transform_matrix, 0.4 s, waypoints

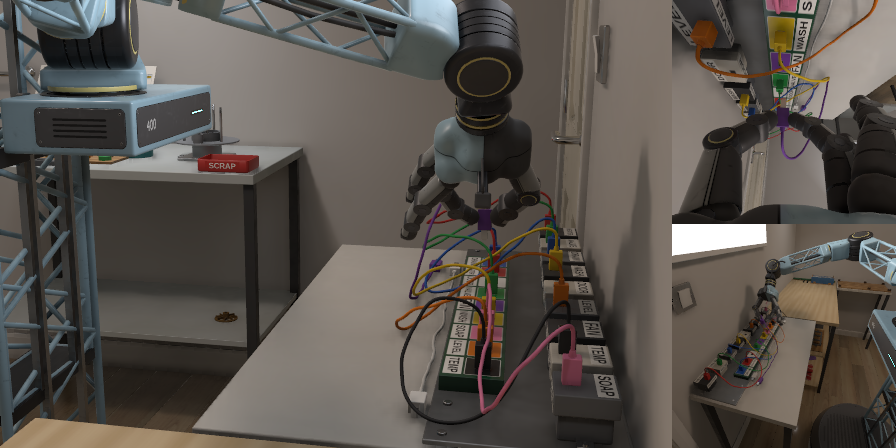R 667 -162 160, 3 65 -76, -100 3 -1, 13, tips 0 -20 176, 30 95 177, 0 16 178, -30 94 176. Base. Camera 673 -1274 394, -17 96 -22, 98 18 0
matrix: -0.012 -1.000 0.028 0.667 -0.758 0.027 0.651 -0.162 -0.652 -0.013 -0.758 0.160; gripper: 0.013; thumb: 0.000 -0.020 0.176; index: 0.030 0.095 0.177; middle: 0.000 0.016 0.178; ring: -0.030 0.094 0.176
base: 0.000 0.000 0.000

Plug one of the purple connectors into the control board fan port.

matrix: -0.005 -0.999 0.033 0.677 -0.710 0.026 0.704 -0.143 -0.705 -0.020 -0.709 0.093; gripper: 0.001; thumb: 0.000 -0.009 0.172; index: 0.030 0.095 0.176; middle: 0.000 -0.004 0.170
